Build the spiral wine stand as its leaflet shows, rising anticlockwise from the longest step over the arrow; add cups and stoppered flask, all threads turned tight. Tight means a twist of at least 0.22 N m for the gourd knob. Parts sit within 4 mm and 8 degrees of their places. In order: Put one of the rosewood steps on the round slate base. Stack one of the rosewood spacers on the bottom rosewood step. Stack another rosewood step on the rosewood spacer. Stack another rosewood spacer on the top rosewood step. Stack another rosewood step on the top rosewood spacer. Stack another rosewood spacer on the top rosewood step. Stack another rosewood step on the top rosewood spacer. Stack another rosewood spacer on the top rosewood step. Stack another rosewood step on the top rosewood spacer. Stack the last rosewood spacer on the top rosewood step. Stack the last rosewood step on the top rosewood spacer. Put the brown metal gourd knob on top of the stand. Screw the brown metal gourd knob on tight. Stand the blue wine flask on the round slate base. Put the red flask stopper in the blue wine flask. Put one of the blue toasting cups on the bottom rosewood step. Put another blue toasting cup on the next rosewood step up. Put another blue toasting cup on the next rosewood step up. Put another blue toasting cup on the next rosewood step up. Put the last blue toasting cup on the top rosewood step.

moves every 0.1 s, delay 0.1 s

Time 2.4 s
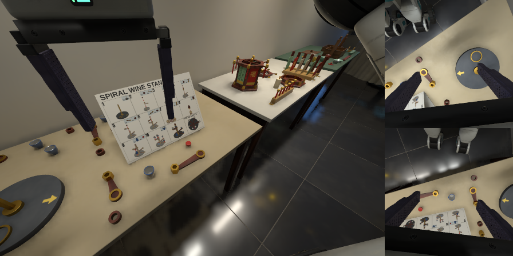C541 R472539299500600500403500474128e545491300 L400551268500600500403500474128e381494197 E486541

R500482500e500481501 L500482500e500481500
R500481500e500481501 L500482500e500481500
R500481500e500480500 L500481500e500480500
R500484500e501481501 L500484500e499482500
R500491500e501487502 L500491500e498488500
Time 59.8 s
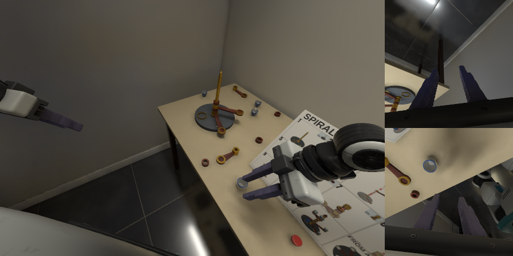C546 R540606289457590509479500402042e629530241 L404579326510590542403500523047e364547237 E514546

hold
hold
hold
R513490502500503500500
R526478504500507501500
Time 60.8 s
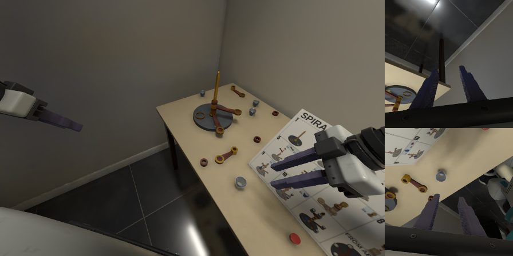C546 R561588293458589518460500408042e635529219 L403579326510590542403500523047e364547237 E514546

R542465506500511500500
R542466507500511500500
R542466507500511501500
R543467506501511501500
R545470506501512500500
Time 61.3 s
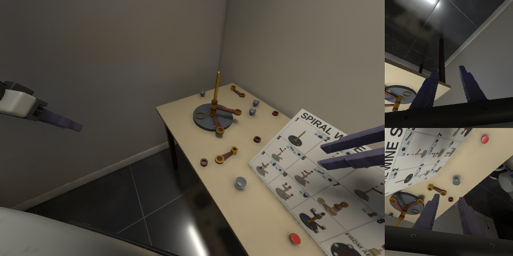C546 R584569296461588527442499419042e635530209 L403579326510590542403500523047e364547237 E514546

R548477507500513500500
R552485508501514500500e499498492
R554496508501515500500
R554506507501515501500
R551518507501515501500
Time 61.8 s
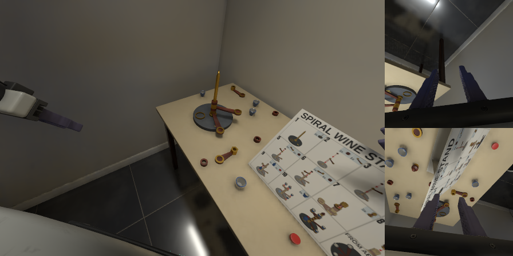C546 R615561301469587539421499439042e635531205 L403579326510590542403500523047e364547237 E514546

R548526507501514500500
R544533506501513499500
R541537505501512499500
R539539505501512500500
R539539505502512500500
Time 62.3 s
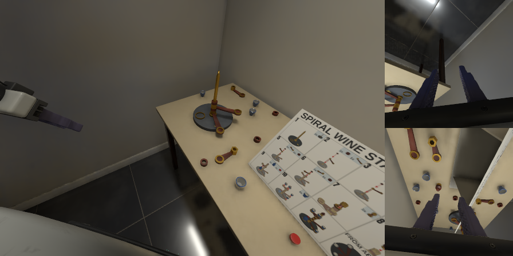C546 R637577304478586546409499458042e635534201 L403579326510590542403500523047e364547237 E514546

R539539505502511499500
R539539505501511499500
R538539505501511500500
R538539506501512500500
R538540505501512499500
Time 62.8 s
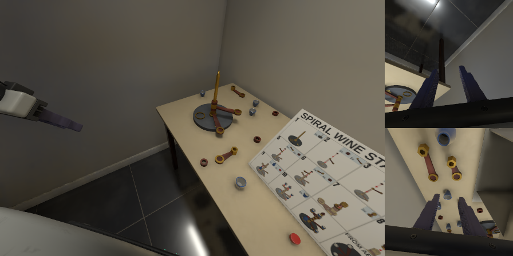C546 R659598307488585551403499478042e635536205 L403579326510590542403500523047e364547237 E514546

R537540505502511499500e501502519 Le500500501
R535541505502510500500
R533538505501510499500
R522535503500507499500
R512527502501504499500
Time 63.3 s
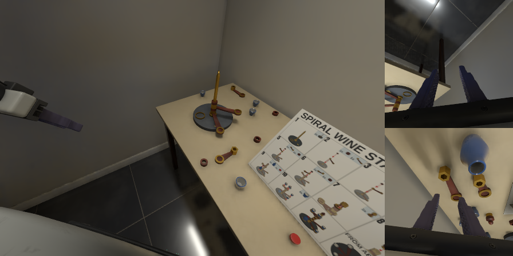C546 R678620309498584554400500497042e635540217 L403579326510590542403500523047e364547237 E514546

R505515502
R501505502
hold
hold
hold
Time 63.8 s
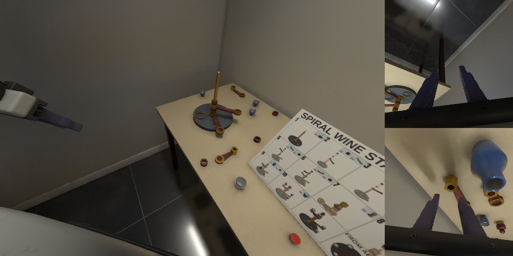C546 R680626310500584555400500499042e635542219 L403579326510590542403500523047e364547237 E514546

hold
R500507500
R500515500
R500519500500500501500
R500518500
R500514500
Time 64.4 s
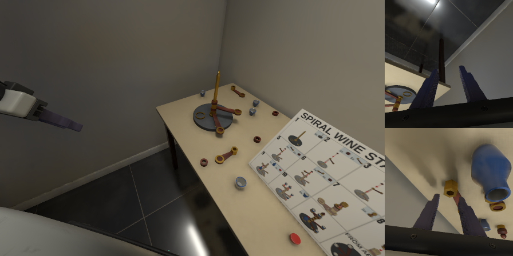C546 R680632310499584555400500499042e634546222 L403579326510590542403500523047e364547237 E514546

R500511500
R500506500
hold
hold
R500500500500500500460
R500500500500500500460
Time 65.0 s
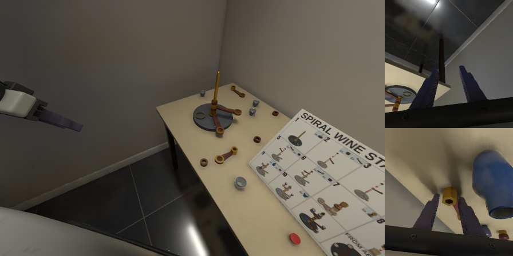C546 R680636310499584555400500499042e634547224 L403579326510590542403500523047e364547237 E514546

R500501500500500500460
hold
hold
hold
hold
R500500500500500500463
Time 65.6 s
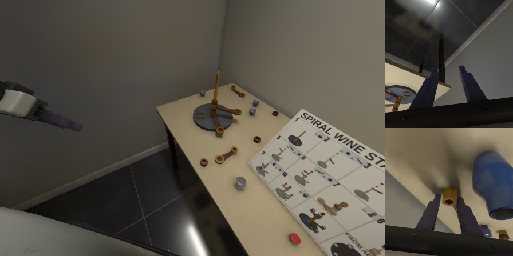C546 R680636310499584555400500499029e634548224 L403579326510590542403500523047e364547237 E514546

hold
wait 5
R500485500
R499469500500501500500e504480487
R494456501500504500500
R488451502500506500500
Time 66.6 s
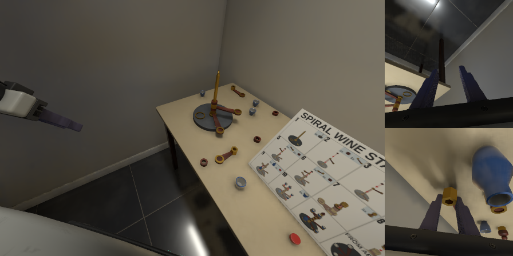C546 R679625310501584555400500502029e635540218 L403579326510590542403500523047e364547237 E514546

R484451502500508500500
R481453502500511501500
R478455503500512501500
R476455504500513501500
R474456504501514501500
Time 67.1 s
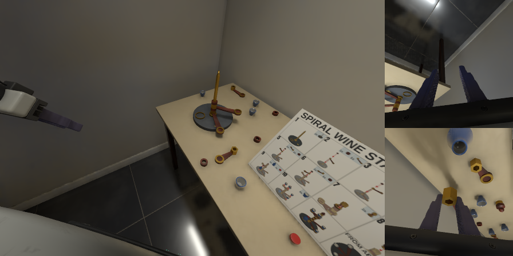C546 R670601311511584553402501520029e635535205 L403579326510590542403500523047e364547237 E514546

R474457503501515501500
R472459503500515500500
R469460504500516500500
R466463504500516501500
R463466504500516501500e499481520
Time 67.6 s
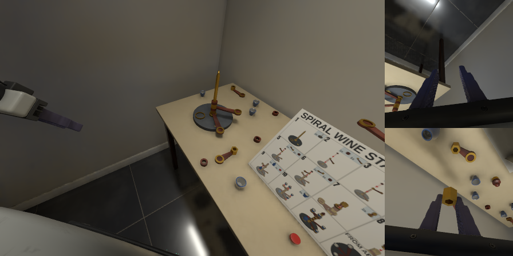C546 R654578312527583548412500548029e635532206 L403579326510590542403500523047e364547237 E514546

R460471504500517501500e498477526
R457475504499517501500
R454481505499517501500
R453485505500517500500
R451492504500516500500
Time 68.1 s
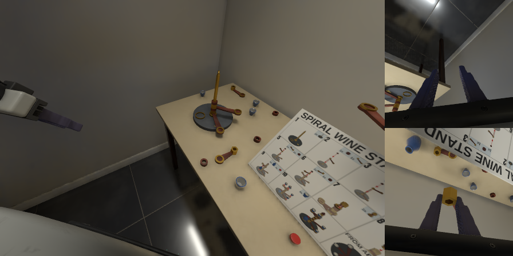C546 R629563314542583536435500576029e632519223 L403578326510590542403500523047e364547237 E514546

R452496504500515501500
R460498504500512501500e484482535
R469500503500509501500e485485527
R483500501500505501500
hold
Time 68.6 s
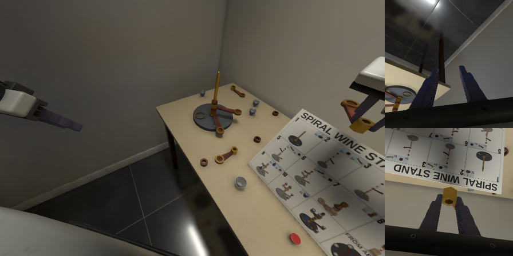C546 R610563316548584526451500587029e625511240 L403579326510590542403500523047e364547237 E514546

hold
hold
B500500501
B500500506
B500500516
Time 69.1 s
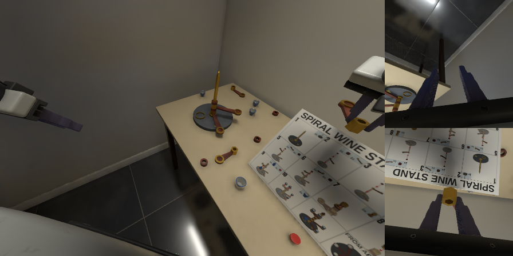C546 R610563316547584526452500588029e625511240 L403579326510590542403500523047e364547236 E514546

B500500528
R499499501 L499500499 B500500539
R498499501 B500500549
L499500500 B500500557
R499499500501500499500 L499500500 B500500564
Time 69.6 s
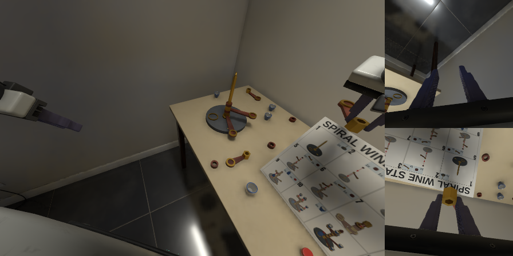C546 R609563316547584526452500588029e624511243 L403578326510590542403500523047e363547233 E514546

B500500570
B500500574
B500500576
R500500501 B500500576
B500500574
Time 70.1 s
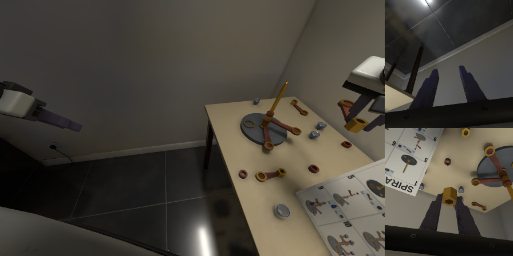C546 R609563316548584527452500588029e624511244 L403578326510590542403500523047e363547232 E514546

R500499500 B500500571
B500500566
B500500559
B500500551
R500500499 B500500541
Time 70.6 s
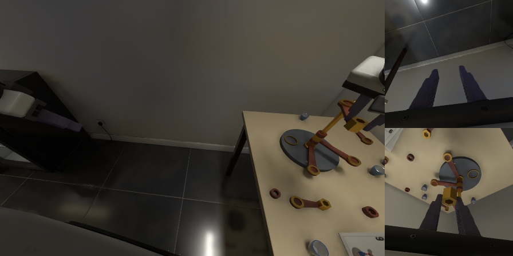C546 R609563316548584526452500588029e625511240 L403578326510590542403500523047e364547236 E514546

B500500531
R501500499 B500500520
L501500500
R501499499 L501500501 B504500501
B512500499
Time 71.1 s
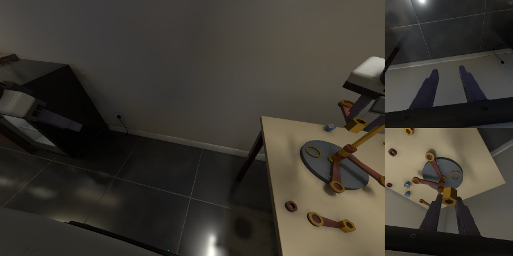C546 R609563316548583527452500588029e625511240 L403578326510590543403500523047e364547237 E514546

B522500500
B532500500
B541500500
B548500500
B553500500
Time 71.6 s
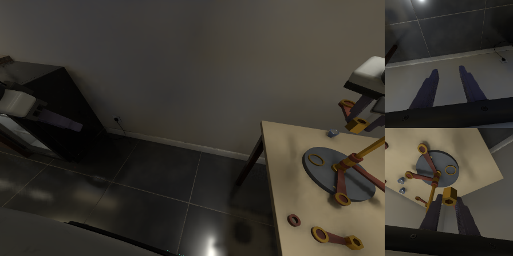C546 R609562316548583527452500588029e625511240 L403578326510590543403500523047e364547237 E514546

B559500500
B563500500
B566500500
B567500500
B567500500
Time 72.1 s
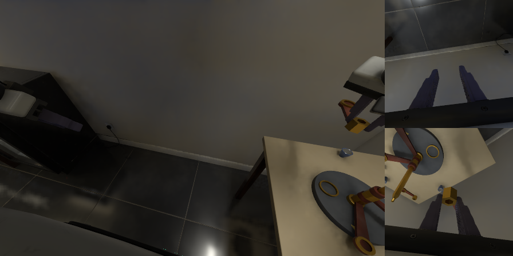C546 R609563316548584527452500588029e626511243 L403578326510590542403500523047e365547240 E514546

B566500500
B563500499
B559500499
L500500499 B554500500
R500499499 B548500500
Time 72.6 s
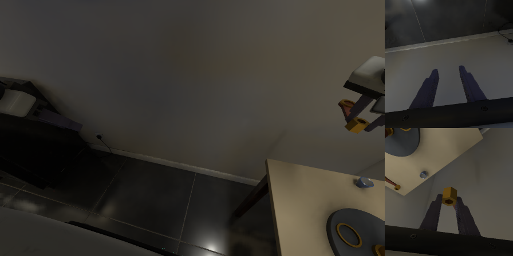C546 R609563316548584527452500588029e625511242 L403579326510590542403500523047e364547239 E514546

B540500500
B532500500
B523500500
B514500500
B505500499
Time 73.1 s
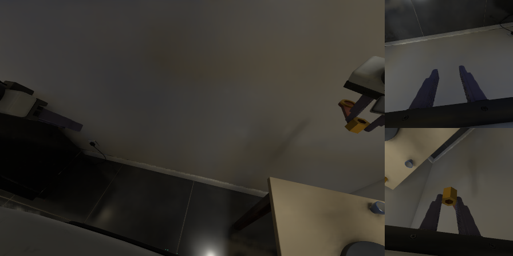C546 R610563316548584526452500588029e625511239 L403579326510590542403500523047e364547236 E514546

B501500493
B500500482
B500500471
R501500500 L502500501 B500500460
B500500450
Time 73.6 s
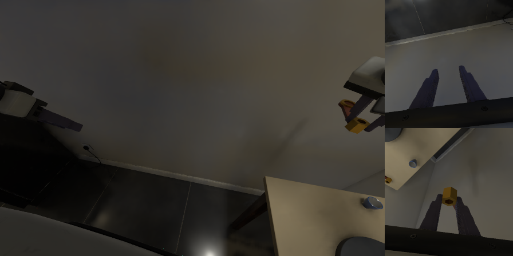C546 R610563316548584527452500588029e625511237 L403579326510590542403500523047e364547239 E514546

R501500499 B500500441
R501500499500501500500 B500500434
L501500501 B501500429
B501500426
B500500424
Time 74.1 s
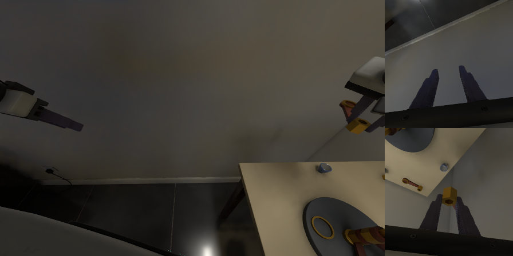C546 R610563315548584526452500588029e625511239 L404579327510590542403500523047e364547237 E514546

B499500424
B500500427
B500500431
B500500436
B500500443
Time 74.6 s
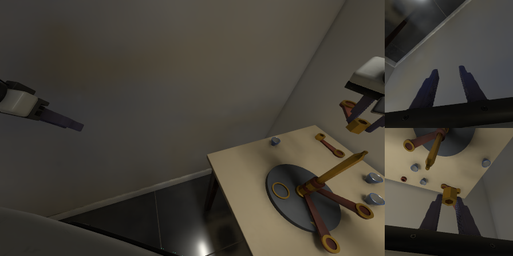C546 R610563315548584526452500588029e626511236 L404579327510590542403500523047e364546240 E514546

L499499499 B500500453
R499499501 B500500463
B500500473
L499500499 B500500484
R499500501 L499500499
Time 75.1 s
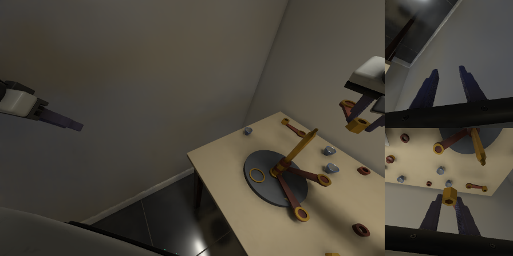C546 R610563316548584526452500588029e625511240 L404578326510590542403500523047e364547237 E514546

hold
R499499500
R500499500500499500500
hold
hold
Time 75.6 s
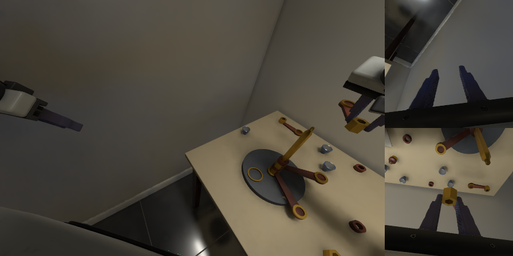C546 R610563316548584526452500588029e625511240 L403578326510590542403500523047e364547237 E514546

hold
E495501
E474508
E442518
E410528
E391534
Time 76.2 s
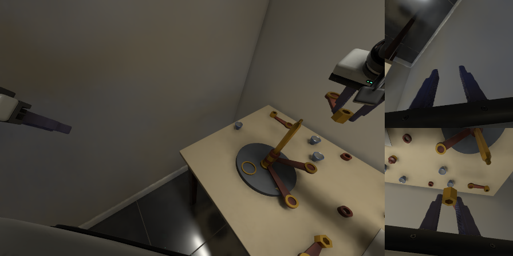C548 R596562331544584533439500580029e622510258 L390578312504590543400500509047e364546217 E506548

E391534
E410528
E444517
hold
hold
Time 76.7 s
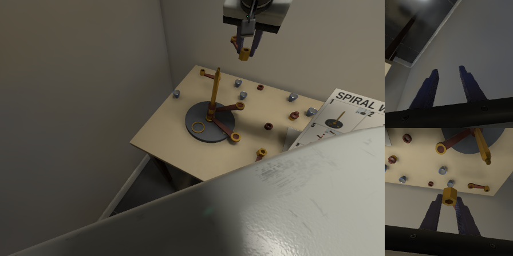C557 R538559366523584550409500542029e595507314 L365575253483590540408500462047e386543158 E478557

hold
hold
hold
hold
R490497493500505500500
R479494486500510500500
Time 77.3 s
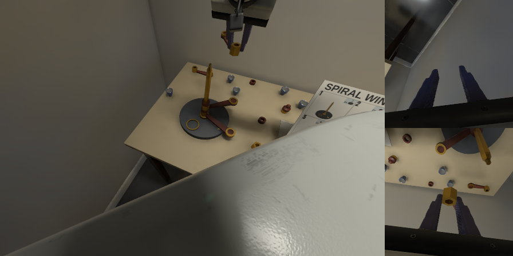C557 R532558365525584549411500546029e591506316 L365574251482590540408500460047e387543155 E477557

R471492481500514499500e460480509
R468492479500516500500e453469502
R469493480501515500500e454467496
R473496482501513500500e459473493
R482501487500509501500e472486496
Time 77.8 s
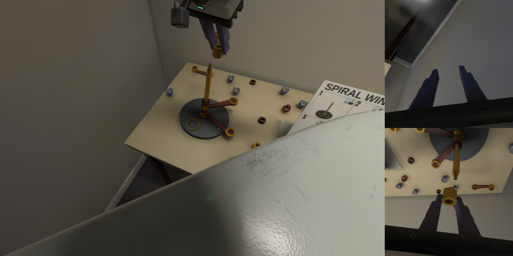C557 R518555355537583541425500566029e567492317 L365575251482590540408500460047e387543156 E477557

R490505493500505501500e486497500
R496505497e494500501
hold
R500499500500500500500
hold
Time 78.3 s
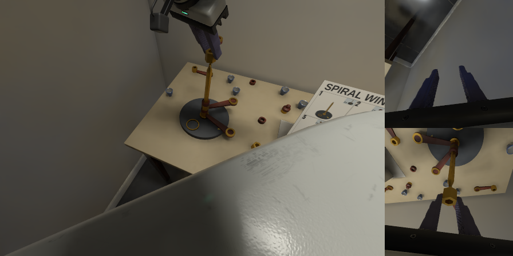C557 R515557353538584539429500570029e563491317 L365575251483590540408500460047e387543155 E477557

R500501500
R500507500
R500513500
R500515500
R500516500
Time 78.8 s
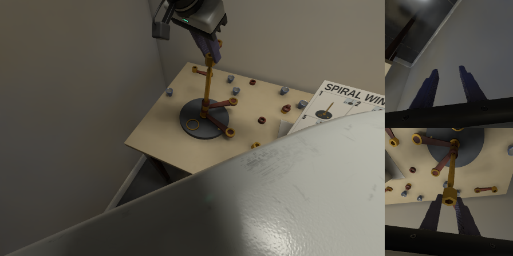C557 R515562353538583539429500570029e563493318 L365575251483590540408500460047e387543155 E477557

R500519500
R500523500
R499532500
R499540500e493515508
R500547500e491517508
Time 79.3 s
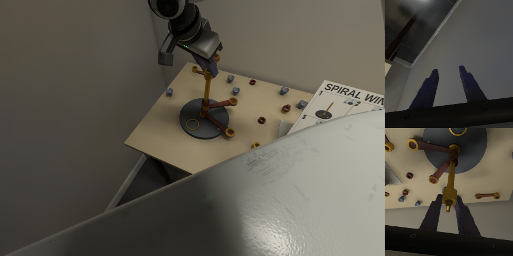C557 R515578353539583539429500570029e561500322 L365575251482590540408500460047e387543155 E477557

R500549500
R500544500
R500537500
R499527500
R499518500500501500513
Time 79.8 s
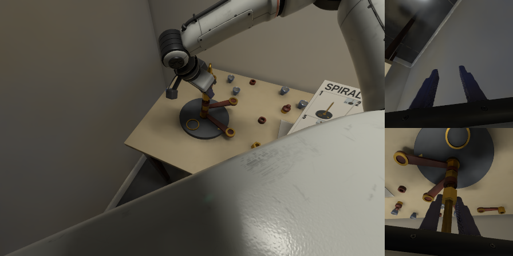C557 R515600353539583539429500570029e557511326 L365575251483590540408500460047e387543155 E477557

R500508500
hold
hold
R500500500
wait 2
R490494490e491494498
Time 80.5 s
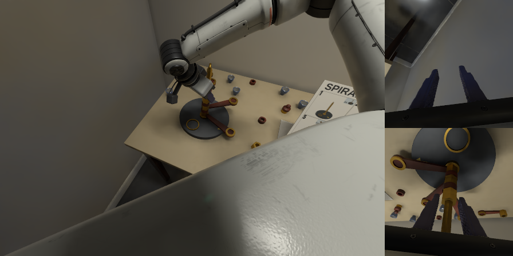C557 R515602353539584539429500571042e556512326 L365575251483590540408500460047e387543156 E477557

R481488479e482489496
R482481471500499500500e485488495
R490476468e493487495
R503471469499498500500e505481493
R515467470499497500504
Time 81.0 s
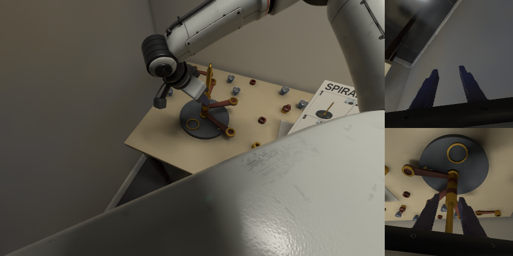C557 R509593340538584540428500569042e552504323 L365575251483590540408500460047e387543156 E477557

R524466473500497500500
R531467477500497499500
R536470483499497499500
R540474490499497500500
R542483501499497499500
